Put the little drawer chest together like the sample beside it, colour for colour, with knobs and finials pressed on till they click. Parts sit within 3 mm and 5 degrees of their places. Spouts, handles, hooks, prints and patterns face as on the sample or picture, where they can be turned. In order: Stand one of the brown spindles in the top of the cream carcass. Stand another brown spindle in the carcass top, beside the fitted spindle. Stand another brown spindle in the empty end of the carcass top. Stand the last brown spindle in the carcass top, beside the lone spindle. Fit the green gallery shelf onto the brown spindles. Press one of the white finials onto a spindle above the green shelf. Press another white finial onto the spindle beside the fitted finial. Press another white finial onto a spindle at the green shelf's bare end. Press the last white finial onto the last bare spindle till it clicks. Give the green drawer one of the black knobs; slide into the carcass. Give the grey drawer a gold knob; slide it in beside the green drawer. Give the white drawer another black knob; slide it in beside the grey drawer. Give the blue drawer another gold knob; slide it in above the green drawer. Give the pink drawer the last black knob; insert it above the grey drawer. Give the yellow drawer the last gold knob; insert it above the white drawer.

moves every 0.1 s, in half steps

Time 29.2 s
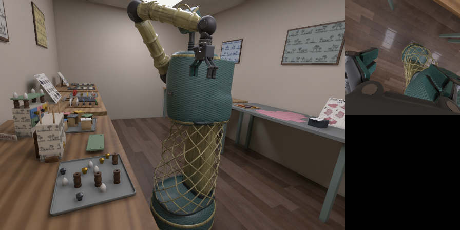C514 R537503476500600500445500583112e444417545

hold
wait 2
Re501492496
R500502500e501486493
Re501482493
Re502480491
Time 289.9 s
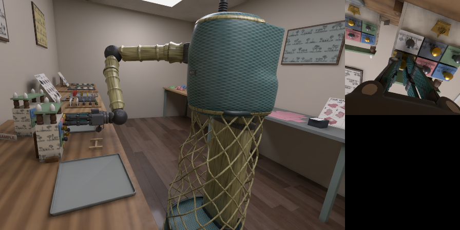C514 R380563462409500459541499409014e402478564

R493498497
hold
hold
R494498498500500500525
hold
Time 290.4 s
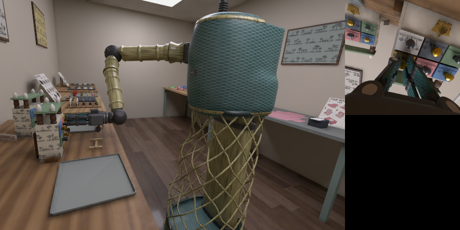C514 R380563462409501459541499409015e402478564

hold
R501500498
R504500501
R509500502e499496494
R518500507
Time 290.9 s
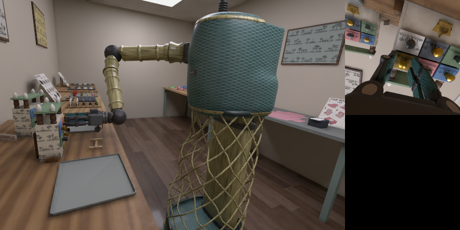C514 R379563462409501459541499409040e402478564

R531498512
R547494522
R560488527
R566484530
R566478530
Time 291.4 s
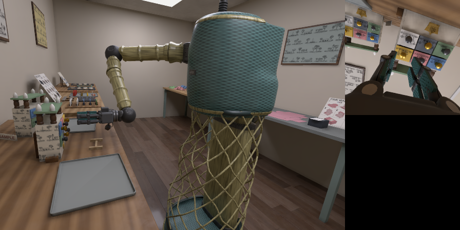C514 R393561468409501459541499409040e402478567

R558476526
R545476521
R531482512e500494497
R516488505
R507494501
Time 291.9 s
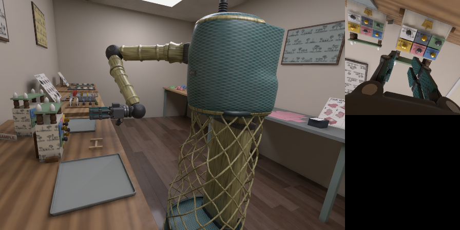C514 R404556473409501459541499409040e402477569

hold
hold
R500500500
hold
hold
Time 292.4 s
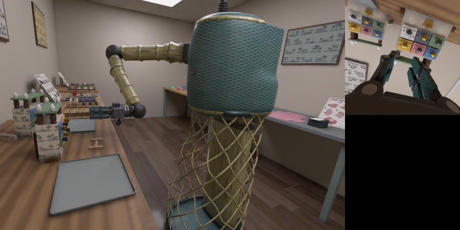C514 R404556473409501459541499409040e402477569

hold
hold
hold
hold
hold
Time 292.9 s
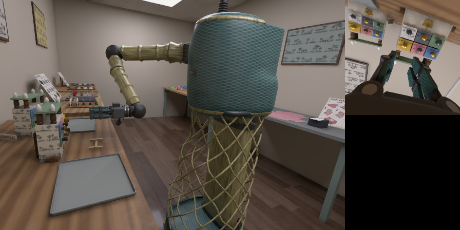C514 R404556473409501459541499409040e402477569

done
